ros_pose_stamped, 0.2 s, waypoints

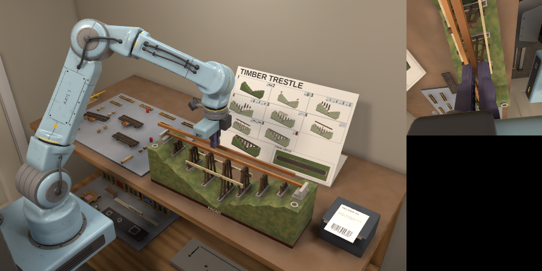R 427 -307 205, -1 -1 -100, -100 -5 1, 5. Base. Camera -320 -878 851, 64 53 -55, 63 -78 -2
pose: {position: {x: 0.4273, y: -0.3075, z: 0.2054}, orientation: {x: 0.726, y: -0.687, z: 0.001, w: 0.005}}
gripper: {position: 0.0046}
base: {forward: 0.0000, left: 0.0000, turn_left: 0.000}

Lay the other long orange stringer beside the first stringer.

pose: {position: {x: 0.4283, y: -0.3265, z: 0.1934}, orientation: {x: 0.726, y: -0.687, z: 0.005, w: 0.004}}
gripper: {position: 0.0000}
base: {forward: 0.0000, left: 0.0001, turn_left: 0.000}
